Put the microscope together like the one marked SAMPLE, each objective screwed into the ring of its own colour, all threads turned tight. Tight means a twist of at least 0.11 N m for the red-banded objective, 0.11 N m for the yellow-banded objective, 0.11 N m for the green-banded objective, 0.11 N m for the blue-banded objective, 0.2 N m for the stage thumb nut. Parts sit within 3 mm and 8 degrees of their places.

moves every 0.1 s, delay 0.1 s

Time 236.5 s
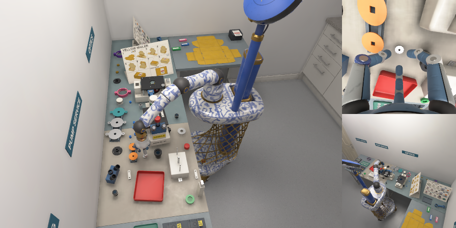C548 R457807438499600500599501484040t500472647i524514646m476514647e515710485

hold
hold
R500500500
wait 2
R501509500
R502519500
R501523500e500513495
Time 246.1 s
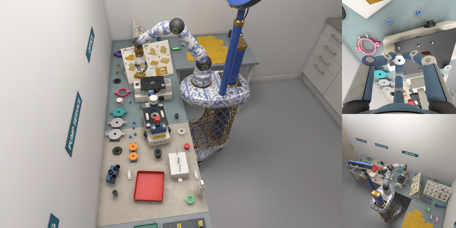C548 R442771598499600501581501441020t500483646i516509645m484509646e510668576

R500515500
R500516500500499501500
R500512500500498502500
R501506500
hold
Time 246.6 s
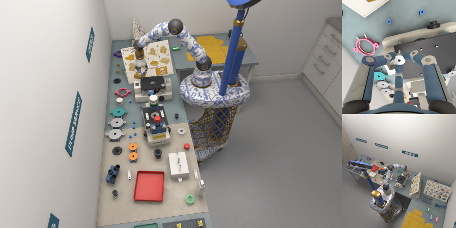C548 R442777598497600501582502443020t500483646i516509645m484509646e508670577

R500500500
hold
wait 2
R500505500e498502506
R501511501e496503508
R501511502e496503507
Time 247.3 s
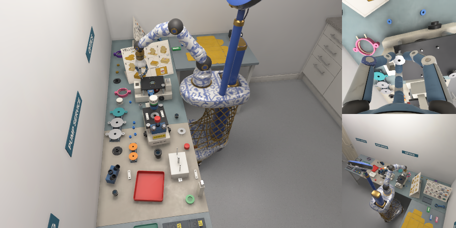C548 R442780598497600501582503443020t500483646i516509645m484509646e507670578

R500509500e496503506
R500507499e497503505
R500506500499504500500e498502505
R500502500499524499500e497502500
R501499500500546498500
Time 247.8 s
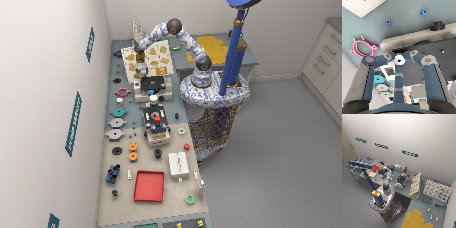C548 R442784598497600500578502438020t500483646i516509645m484509646e505672580

R501499500500556498500
R501499500500557499500
R501499500500558500500
R501499500500558500500e496504482
R500499500500558500500
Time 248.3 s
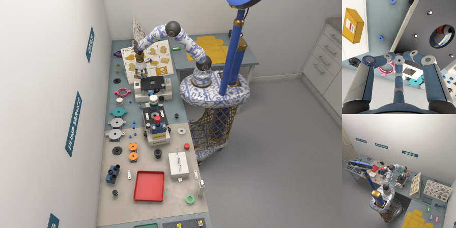C548 R442784598499600500486500401020t500483646i516509645m484509646e503673572

R500499500500558500500
R500499500500557500500
R500499500500557500500
R500499500500558500500e496508481
R500500500500557500500
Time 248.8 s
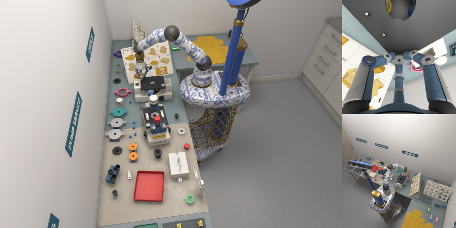C548 R442784598499600500406500467020t500483646i516509646m484509646e501677563

R500499500500557500500
R500499500500558500500
R500500500501558500500e496511481
R500499501501557500500
R500499501500558501500
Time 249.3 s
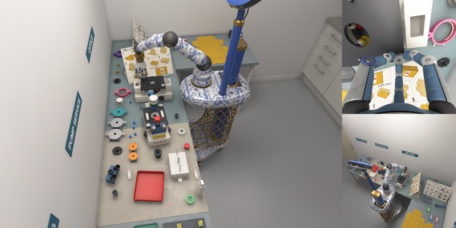C548 R442784598500600500426500567020t500483646i516509646m484509646e499682554

R500500501500558501500e495513483
R500499501500558500500
R500499501501558500500t499523487i473487482m525483482
R500500501501558500500
R501500501500558500500e495517485
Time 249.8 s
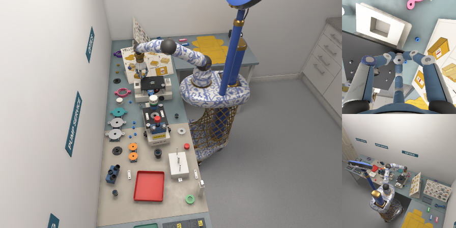C548 R442784598499600500513500599020t500483646i516508646m484509646e497688547

R501499501500558500500
R501499501500558500500
R501499501500557500500e496516488
R501500501501557500500
R501500501501558499500
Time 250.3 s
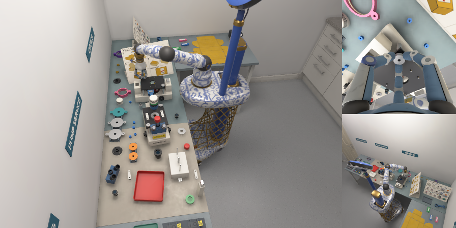C548 R442784598499600499594501535020t500483646i516509645m484508646e495696541

R501499501500558500500e495520490
R501499501500558500500
R501499500500554500500t499517491i480489488m521487487e496518492
R501500500500534500500t500506498i493496497m508495497
R501499500500512499500t500499500i501500500m499500500
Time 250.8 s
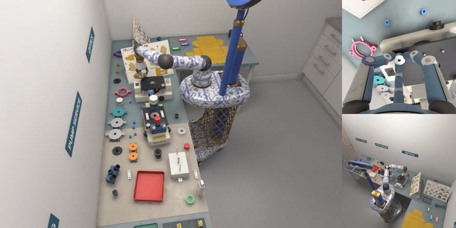C548 R442784598499600500576501435020t500483646i516509646m484508646e492706535

Rt500499500i501501500m499500500
Rt500499499m498501499
Rt500499499i501501499
Rt500494500i504503500m496503500
Rt500491500i507504500m494504500
Rt500493500i505503501m495503500
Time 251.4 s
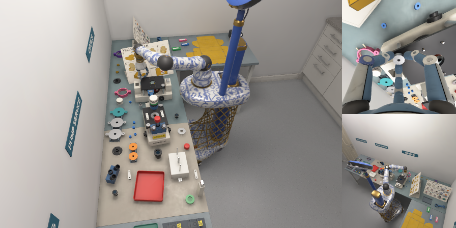C548 R442784598500600500568500427027t500479646i518511646m481510646e492707535

Rt500497500
Rm499501500
Ri501500500
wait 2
R500498500500475501500
R500495500500451501500e504485504
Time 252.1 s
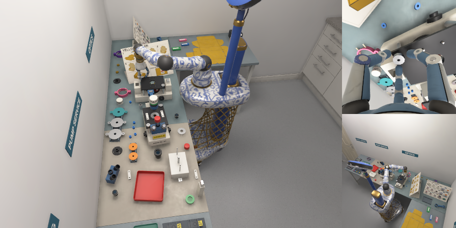C548 R442784598500600500571500430039t500472647i524514646m476514646e492707535

R500493501500442500500e504483507
R500494500500442500500e505483507
R500496500500442500500e505483508
R500498500500441500500e505483509
R500499501500441500500
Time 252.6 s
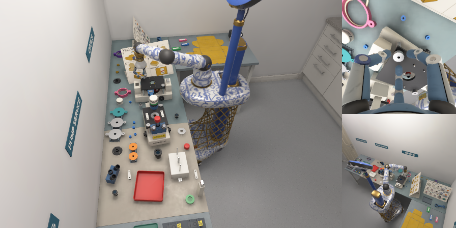C548 R442781598499600500591501541039t500472647i524514646m476514646e495696540

R500499501500442500500
R500499500500442500500e505485510
R500500500500441500500
R500500500500441500500
R500499500500442500500e506486513
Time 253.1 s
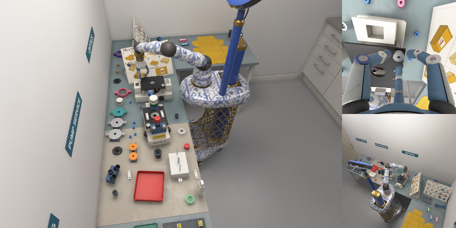C548 R442781598499600500506500600039t500472647i524514646m476514646e498687547

R500499500500441500500
R500500499500442500500
R500500500500442500500e505487515
R500499501500442500500
R500500500500441500500
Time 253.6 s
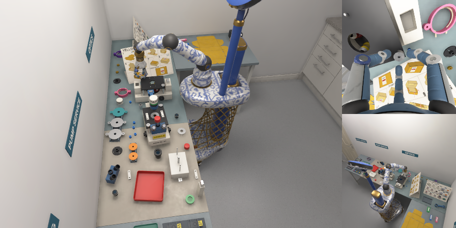C548 R442781598499600500414499550039t500472647i524514646m476514646e500680555

R500500500500442500500
R500499500500442500500e504491515
R500499500500441500500
R500500500500442500500
R500500500500442499500
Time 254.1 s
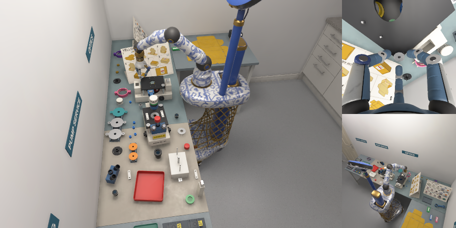C548 R442781598499600500416499446039t500472647i524514646m476514646e503675565

R500499500501442500500e504495514
R500500500500441500500
R501500500500441500500
R500500501500441500500
R500502500500442500500e501497513
